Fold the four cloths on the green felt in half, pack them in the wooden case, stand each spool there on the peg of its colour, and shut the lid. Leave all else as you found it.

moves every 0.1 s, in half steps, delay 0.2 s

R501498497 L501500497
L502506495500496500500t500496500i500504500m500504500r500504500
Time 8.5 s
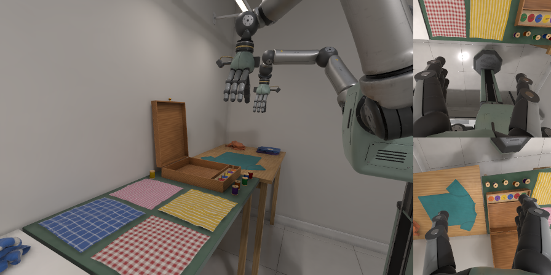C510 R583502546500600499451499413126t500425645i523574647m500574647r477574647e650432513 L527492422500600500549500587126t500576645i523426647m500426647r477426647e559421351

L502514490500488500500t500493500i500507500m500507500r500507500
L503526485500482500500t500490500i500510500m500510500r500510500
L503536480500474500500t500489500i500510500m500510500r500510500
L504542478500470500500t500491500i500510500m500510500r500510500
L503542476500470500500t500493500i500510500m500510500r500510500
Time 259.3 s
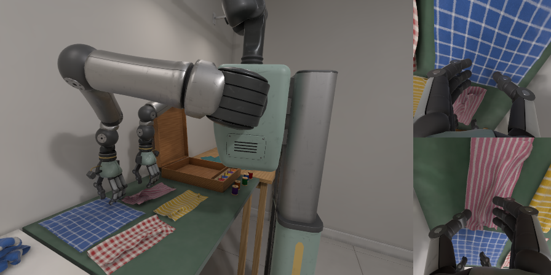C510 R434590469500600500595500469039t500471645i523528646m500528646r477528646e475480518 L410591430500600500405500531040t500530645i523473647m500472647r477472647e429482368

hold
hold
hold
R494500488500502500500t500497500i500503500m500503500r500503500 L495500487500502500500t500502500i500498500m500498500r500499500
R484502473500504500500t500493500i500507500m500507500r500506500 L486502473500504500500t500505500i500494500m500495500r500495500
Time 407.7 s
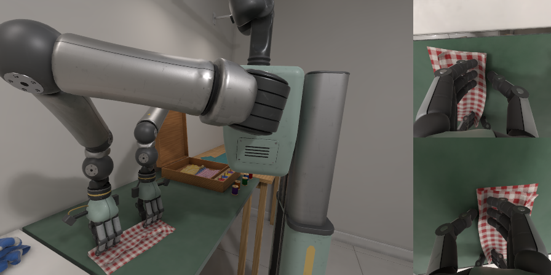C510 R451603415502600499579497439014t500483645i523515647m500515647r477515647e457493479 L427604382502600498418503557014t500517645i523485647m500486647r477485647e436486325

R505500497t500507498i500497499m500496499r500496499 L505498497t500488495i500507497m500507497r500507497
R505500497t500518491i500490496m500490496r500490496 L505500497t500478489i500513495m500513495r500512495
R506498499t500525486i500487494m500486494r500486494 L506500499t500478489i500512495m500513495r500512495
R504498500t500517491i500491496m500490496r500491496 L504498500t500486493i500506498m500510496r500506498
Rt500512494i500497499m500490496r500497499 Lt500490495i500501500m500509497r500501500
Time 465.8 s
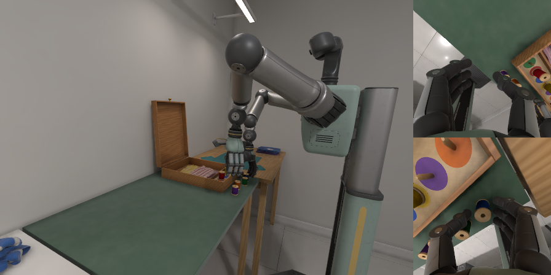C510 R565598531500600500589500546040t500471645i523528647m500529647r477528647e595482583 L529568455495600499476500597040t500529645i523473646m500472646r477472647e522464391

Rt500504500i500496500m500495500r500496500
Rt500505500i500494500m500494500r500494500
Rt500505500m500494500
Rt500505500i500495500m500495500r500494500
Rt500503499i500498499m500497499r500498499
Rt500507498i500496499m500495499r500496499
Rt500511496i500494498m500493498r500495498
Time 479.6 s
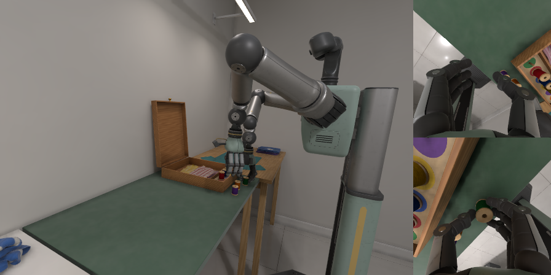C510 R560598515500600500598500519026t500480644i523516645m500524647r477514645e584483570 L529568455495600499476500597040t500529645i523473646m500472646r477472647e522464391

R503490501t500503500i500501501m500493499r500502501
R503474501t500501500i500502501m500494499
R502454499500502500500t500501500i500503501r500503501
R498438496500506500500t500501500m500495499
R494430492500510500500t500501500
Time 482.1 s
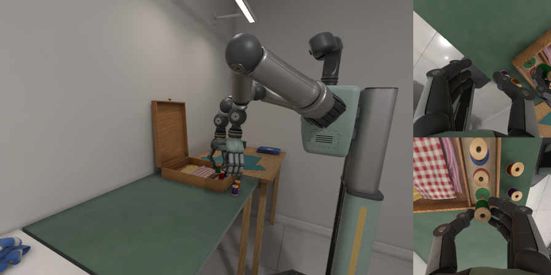C510 R520576495500600500589500454028t500477645i523520646m500523647r477518647e572478541 L529568455495600499476500597040t500529645i523473646m500472646r477472647e522464391

Rt500503500i500499500r500499500
R504502503
R506506503t500503499m500496499
R506508503
R506508503t500502499i500501500m500497499
R506510503
R505510502r500501500
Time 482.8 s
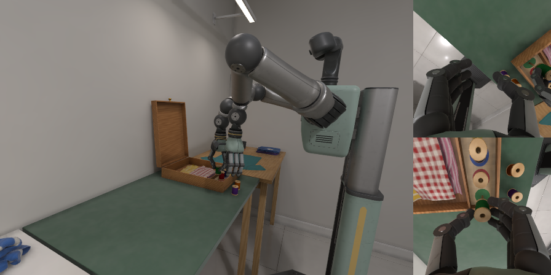C510 R520577496500600500589500454027t500477645i523519646m500522647r477517647e572478542 L529568455495600499476500597040t500529645i523473646m500472646r477472647e522464391

R504510503
R503510501t500501500
R503510501t500502500
R503508501m500496499
R503510501t500503499
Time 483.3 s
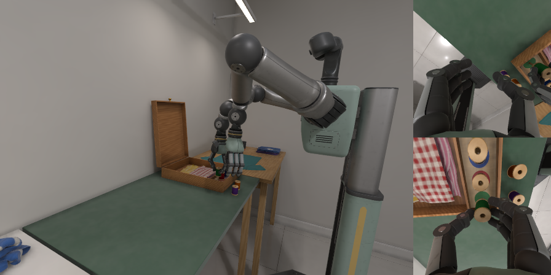C510 R521580496500600500589500454028t500477645i523520646m500522647r477518647e572480542 L529568455495600499476500597040t500529645i523473646m500472646r477472647e522464391

R504510500t500502499m500497499
R504508500
R503506501
R503504501m500496499
Rt500504499i500499500r500499499
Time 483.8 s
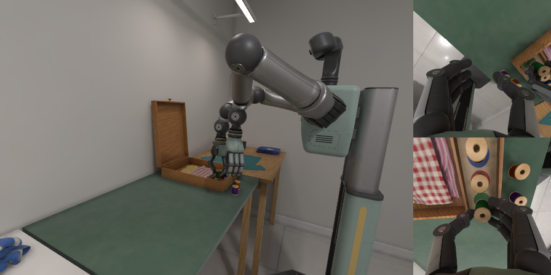C510 R521583496500600500589500454028t500477645i523520646m500522647r477518647e571482542 L529568455495600499476500597040t500529645i523473646m500472646r477472647e522464391

Rm500495499
hold
hold
hold
R503500501t500503499m500496499
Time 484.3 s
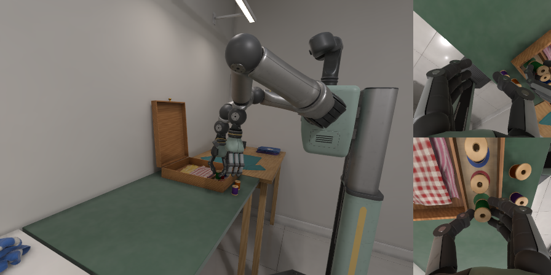C510 R521584496500600500589500454027t500478645i523519646m500522647r477517646e571483542 L529568455495600499476500597040t500529645i523473646m500472646r477472647e522464391

R503504501
R503508501
R503508501
R503508501
R503508501
R503508501
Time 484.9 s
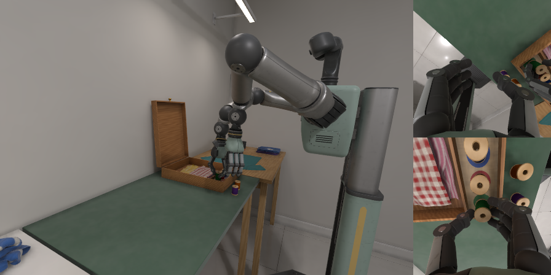C510 R521586496500600500589500454027t500478645i523519646m500522647r477517646e571484542 L529568455495600499476500597040t500529645i523473646m500472646r477472647e522464391

R504506500
R504504500
R503502501
hold
hold
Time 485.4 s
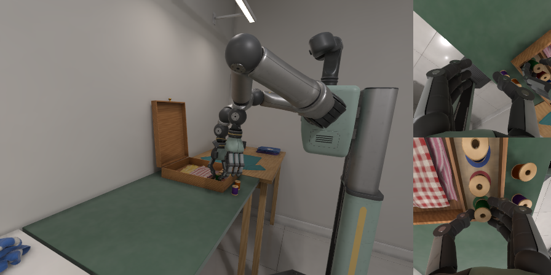C510 R521588496500600500589500454027t500478645i523519646m500522647r477517646e571485542 L529568455495600499476500597040t500529645i523473646m500472646r477472647e522464391

Rt500502499m500497499
Rt500501500m500499500
Rt500499500m500501500
Ri500501500r500501500
Rt500499500i500502500m500501500r500502500
Rt500498500m500501500r500502500
Rt500497500i500504500m500503500r500504500
Rt500494500i500507500m500505500r500508500
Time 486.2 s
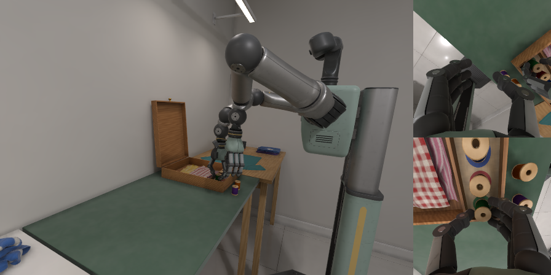C510 R521588496500600500589500454030t500477645i523520646m500524647r477518646e571485542 L529568455495600499476500597040t500529645i523473646m500472646r477472647e522464391

Rm500504500r500508501
hold
Ri500502500m500500499
Rr500502500
hold
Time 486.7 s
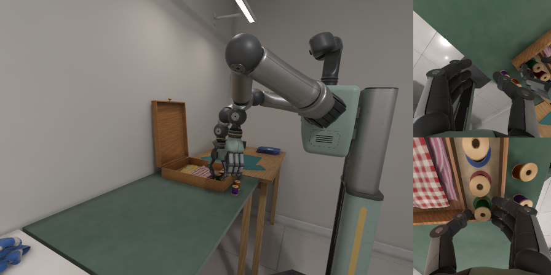C510 R521588496500600500589500454040t500471645i523527646m500529647r477526647e571485542 L529568455495600499476500597040t500529645i523473646m500472646r477472647e522464391

Ri500501500
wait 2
R503482501
R504464500
R509456500500490500500
R513458500500480500500
R521464501500476500500
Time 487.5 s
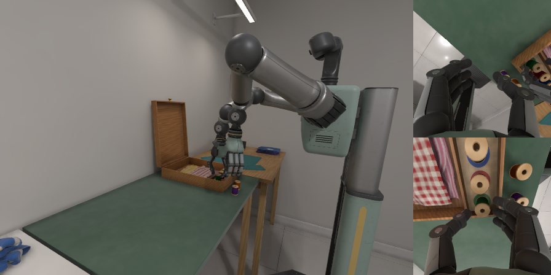C510 R521583496500600500589500455040t500470645i523528646m500528646r477528647e571483542 L529568455495600499476500597040t500529645i523473646m500472646r477472647e522464391

R529470499500472500500
R531484500500470500500e508474507
R530492500500470500500
R528498501500470500500
R529500503500470500500
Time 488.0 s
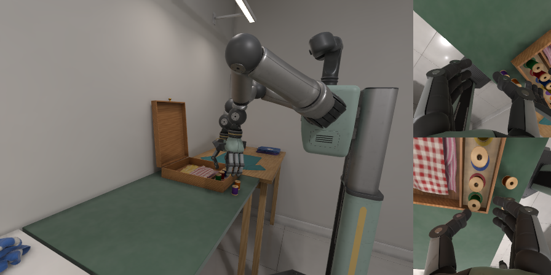C510 R527576496500600500598500479040t500470645i523528646m500528646r477528647e574475545 L529568455495600499476500597040t500529645i523473646m500472646r477472647e522464391

R528500506500470500500
R528500506500472500500
R528500506500472500500
R530502505500470500500
R528502506500470500500
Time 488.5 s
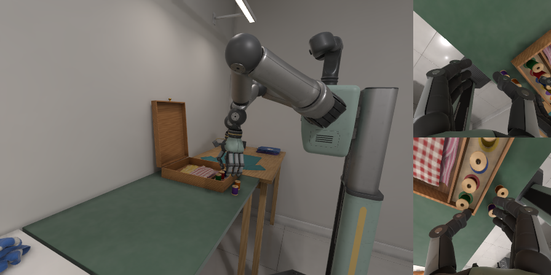C510 R534577497500600500600500507040t500470645i523528646m500528646r477528647e576471548 L529568455495600499476500597040t500529645i523473646m500472646r477472647e522464391

R527504504500472500500
R527506504500470500500
R528510506500470500500
R527516504500472500500
R527524504499472498500
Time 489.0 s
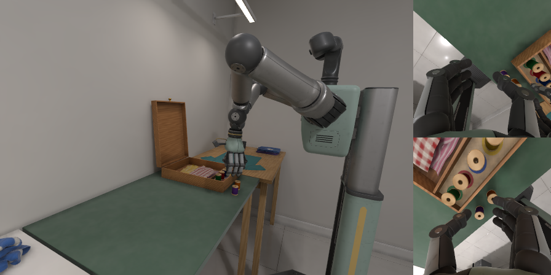C510 R541578498500600501594500535040t500470645i523528646m500528646r477528647e578469551 L529568455495600499476500597040t500529645i523473646m500472646r477472647e522464391

R522526504500474500500
R518522504500480500500
R517518502500484500500
R513514503500488500500
hold
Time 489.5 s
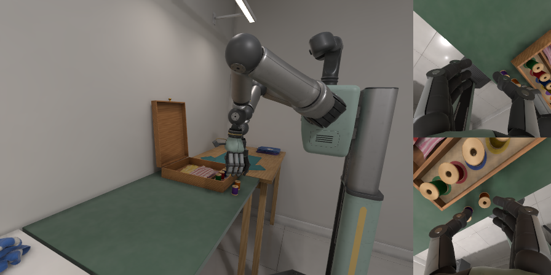C510 R546585499500600501583499556040t500470645i523528646m500528646r477528647e578471552 L529568455495600499476500597040t500529645i523473646m500472646r477472647e522464391

hold
hold
R504504500
R505510502
R505518502
R504522503
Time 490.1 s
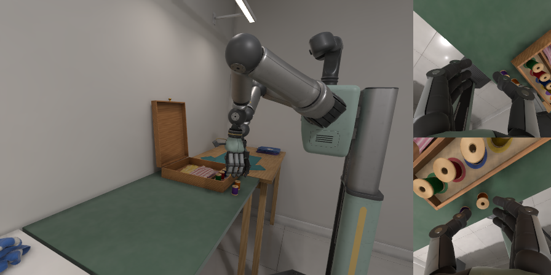C510 R547587499500600501581499559040t500470645i523528646m500528646r477528647e577472552 L529568455495600499476500597040t500529645i523473646m500472646r477472647e522464391

R505524502
R505522502e495512494
R504522503
R503522501
R503520501
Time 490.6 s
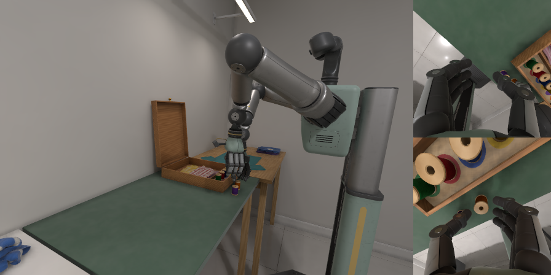C510 R548593500501600501581499559040t500470645i523528646m500528646r477528647e576476552 L529568455495600499476500597040t500529645i523473646m500472646r477472647e522464391

R503518501
R503512501
R503508501
hold
hold
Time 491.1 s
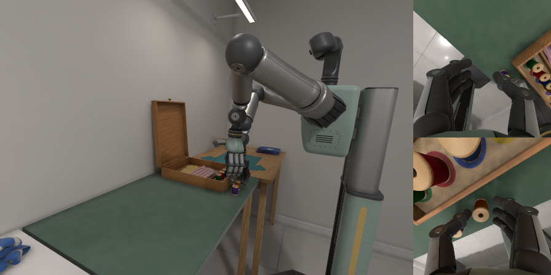C510 R548598500501600501581499559040t500470645i523528646m500528646r477528647e575479551 L529568455495600499476500597040t500529645i523473646m500472646r477472647e522464391

hold
Rt500504500i500497500m500497500r500497500
Rt500505500i500496500m500495500r500495500
Rt500505500i500496500
Rt500505500i500496500m500495500r500495500
Rt500504500i500496500m500496500r500496500
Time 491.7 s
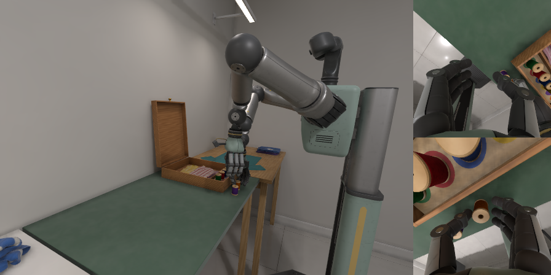C510 R548599500501600501581499559034t500474645i523525646m500525646r477525647e575480551 L529568455495600499476500597040t500529645i523473646m500472646r477472647e522464391

Rt500502499i500500501m500499500r500499500
Rt500506498i500499499m500498499r500498499
Rt500507498i500498499m500497499r500498499
Rt500505498i500499499
Rt500504499i500499500m500495499
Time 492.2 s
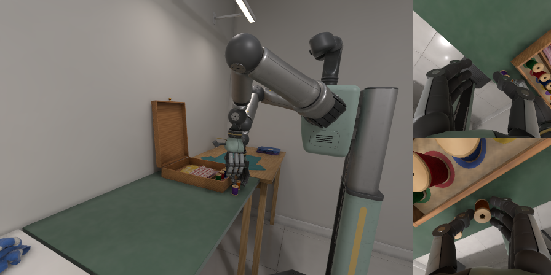C510 R548599500501600501581499559027t500478644i523522646m500523646r477521646e575480551 L529568455495600499476500597040t500529645i523473646m500472646r477472647e522464391

Ri500499500m500494499r500499500
hold
Rt500504499i500499500
Ri500499500r500499500
Rt500505499m500493498
R503490501i500499500r500499500
R502472499t500505499i500499500r500499500
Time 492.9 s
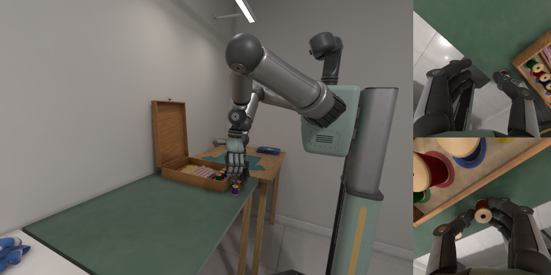C510 R548599500501600501581499559027t500479644i523520646m500523647r477519646e575480551 L529568455495600499476500597040t500529645i523473646m500472646r477472647e522464391

R503450501498504501500m500492498
R505426504500510500500i500499500
R506422508500518500500
R508434512500522500500
R509452518500526500500
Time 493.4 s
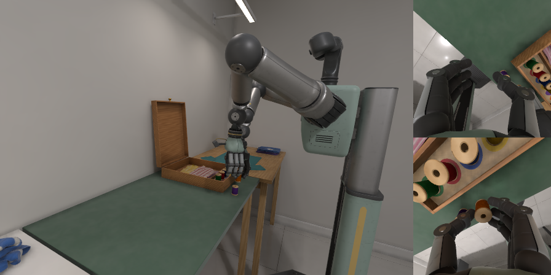C510 R548586500500600500584500555026t500479644i523519646m500523647r477518646e577473553 L529568455495600499476500597040t500529645i523473646m500472646r477472647e522464391

R511470526500528500500t500504499m500493498e519482524
R512480537500532500500e520488530
R512484545500532500500t500503499e524492537
R512486550499530498500i500501500
R512488557499530498500
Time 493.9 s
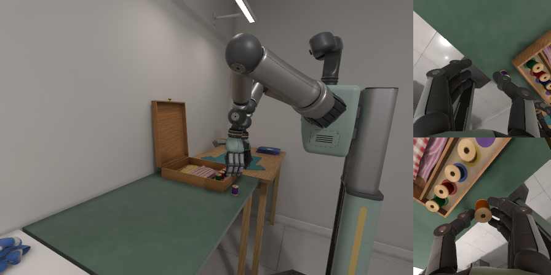C510 R550576507500600500595500531026t500479645i523518646m500523647r477518646e583466561 L529568455495600499476500597040t500529645i523473646m500472646r477472647e522464391

R511490560500530500500
R509492561500530500500
R508494559502532499500t500505499i500499500m500493498
R506496555502530499500t500506499m500492498r500499500
R502498555500530500500
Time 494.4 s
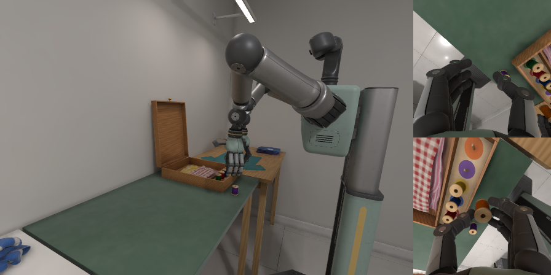C510 R552574523500600500600500502026t500479645i523519646m500523647r477518646e592465573 L529568455495600499476500597040t500529645i523473646m500472646r477472647e522464391

R497500555500530500500
R493502556500532500500t500504498m500494498
R490504555501532502500t500502499i500501500m500494499r500501500e519504519
R488504551503528501500i500501501m500495499r500502501
R488502547502524499500t500502500i500502501
